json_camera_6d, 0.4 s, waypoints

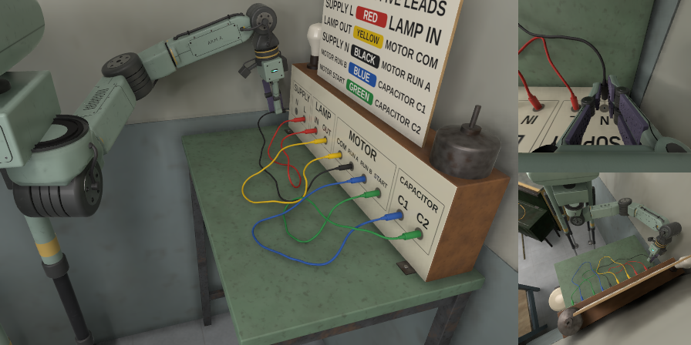R 51 -190 1103, 19 81 56, -29 -50 82, 11. Base. Camera 504, 1 -85 -52
{"arm": {"position": [0.051, -0.190, 1.103], "rotation": [-0.938, 0.315, -0.143, -0.291, -0.495, 0.818], "gripper": 0.011}, "base": [0.000, 0.000, 0.000]}

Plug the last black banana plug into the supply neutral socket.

{"arm": {"position": [0.058, -0.187, 1.107], "rotation": [-0.937, 0.319, -0.142, -0.293, -0.498, 0.816], "gripper": 0.000}, "base": [0.000, 0.000, 0.000]}
